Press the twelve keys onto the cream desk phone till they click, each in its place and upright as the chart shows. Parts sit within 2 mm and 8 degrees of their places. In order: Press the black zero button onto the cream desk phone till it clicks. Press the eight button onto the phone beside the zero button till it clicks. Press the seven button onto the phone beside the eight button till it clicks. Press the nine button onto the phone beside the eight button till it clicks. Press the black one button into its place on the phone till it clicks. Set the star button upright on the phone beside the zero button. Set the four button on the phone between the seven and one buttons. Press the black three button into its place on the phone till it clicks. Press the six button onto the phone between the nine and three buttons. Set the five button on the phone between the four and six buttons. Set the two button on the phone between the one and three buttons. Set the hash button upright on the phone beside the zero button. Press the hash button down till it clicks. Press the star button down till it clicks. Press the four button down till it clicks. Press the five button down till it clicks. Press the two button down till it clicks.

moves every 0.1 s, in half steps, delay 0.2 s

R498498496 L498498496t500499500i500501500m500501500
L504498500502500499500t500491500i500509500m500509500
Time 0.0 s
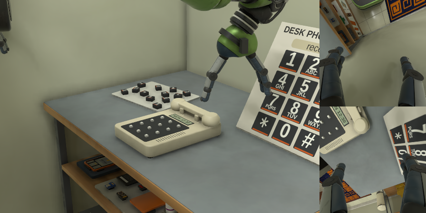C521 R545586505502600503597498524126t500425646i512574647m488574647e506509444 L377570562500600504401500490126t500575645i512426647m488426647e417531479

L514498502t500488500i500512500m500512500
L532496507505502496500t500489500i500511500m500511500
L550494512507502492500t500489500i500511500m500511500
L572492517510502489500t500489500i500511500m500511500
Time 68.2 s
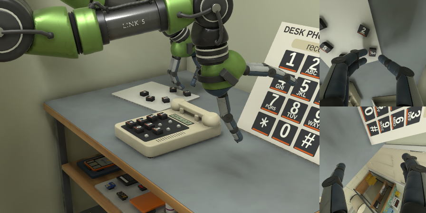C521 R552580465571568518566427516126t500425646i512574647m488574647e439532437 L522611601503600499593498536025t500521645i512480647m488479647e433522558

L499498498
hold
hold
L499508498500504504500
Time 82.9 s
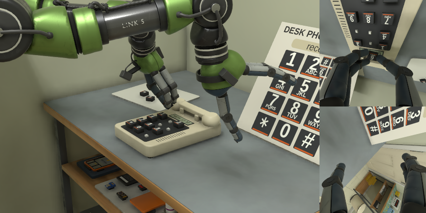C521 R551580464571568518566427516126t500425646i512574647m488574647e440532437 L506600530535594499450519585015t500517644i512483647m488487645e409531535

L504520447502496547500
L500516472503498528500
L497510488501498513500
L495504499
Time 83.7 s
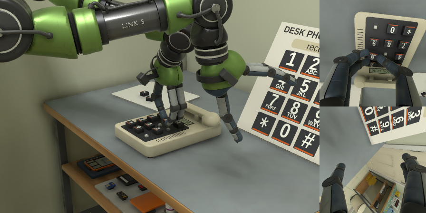C521 R551580464571568518566427516126t500425646i512574647m488574647e439532437 L506605516500600500443500582015t500517644i512483647m488487646e438521525

L499502503500482500500
L500506504500466500500
L500510504500468500500
L499512503500482500500
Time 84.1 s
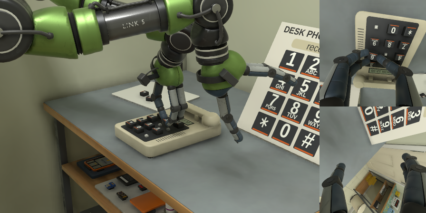C521 R552580464571568518566427516126t500425646i512574647m488574647e440532437 L506606517500600500436500577015t500517644i512483647m488487646e439520525

L497512502
L498512501
L498514501
L498514501
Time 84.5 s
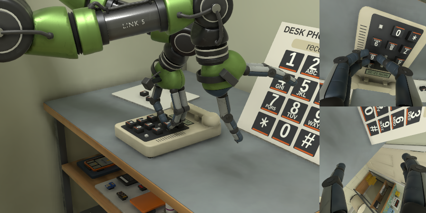C521 R552580464571568518566427516126t500425646i512574647m488574647e440532437 L506608517500600500430500571015t500517644i512483647m488487646e442519525

L497516502i500511496m500499500
L497518502
hold
Li500509497m500498501
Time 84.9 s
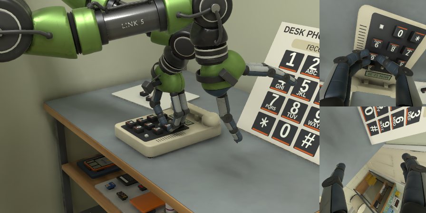C521 R551580464571568518566427516126t500425646i512574647m488574647e440532437 L506610517500600500430500571014t500517644i512484646m488488645e443518525

Li500507499m500502500
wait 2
L497506502t500495499i500505499m500501500
L497500502t500498500i500502500m500501500
L497496502t500501500i500499500m500499500
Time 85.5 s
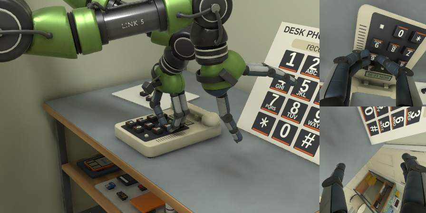C521 R551580464571568518566427516126t500425646i512574647m488574647e440532437 L507610517500600500430500571014t500518644i512484646m488489645e444517525

L497492502t500502500i500498500m500497500
L497484502t500503500i500497500m500496500
L497474502501500497500t500499500i500501500m500499500
L495464512498504485500i500501500
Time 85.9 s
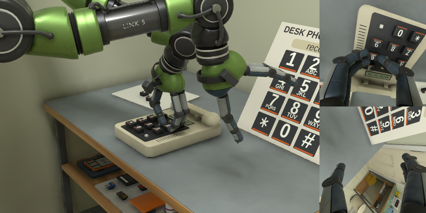C521 R552580464571568518566427516126t500425646i512574647m488574647e440532437 L506609517500600500430500571019t500520645i512482646m488487645e442518525

L488460528495512473500i500500499m500497501
L481462555497524455500t500501500i500498500m500495501
L478466580503534445500
L473476604516546440500t500502501i500498501m500496501
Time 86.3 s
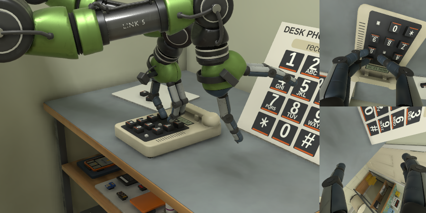C521 R552580464571568518566427516126t500425646i512574647m488574647e440532437 L506602521514599498435511576019t500519645i512482646m488484645e427526530

L471482621528554442500m500497501
L470490634541558455500t500501501
L470496643551558472500
L472504646553558495500
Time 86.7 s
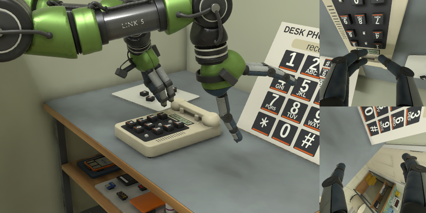C521 R551580464571568518566427516126t500425646i512574647m488574647e440532437 L502599538543590500462518591024t500521645i512480646m488481646e405531536

L475512647550558515500
L477518643542558536500
L480524637532558551500
L484528623516554558500
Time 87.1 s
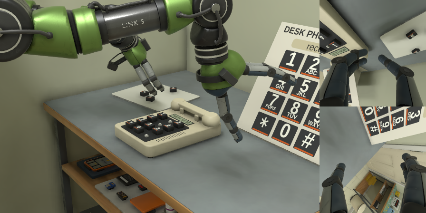C521 R552580464571568518566427516126t500425646i512574647m488574647e440532437 L497601567543590510503488599024t500521646i512480647m488480646e389532537

L487534608500548560500
L490538582492534553500
L494538557488524542500
L494530529492512526500
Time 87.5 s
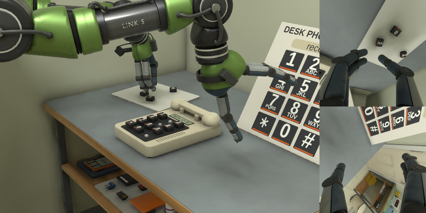C521 R552580464571568518566427516126t500425646i512574647m488574647e440532437 L494607587511599504536492593024t500521646i512480647m488480646e402532540

L495516512
L496506500
L497500499500500500500
hold
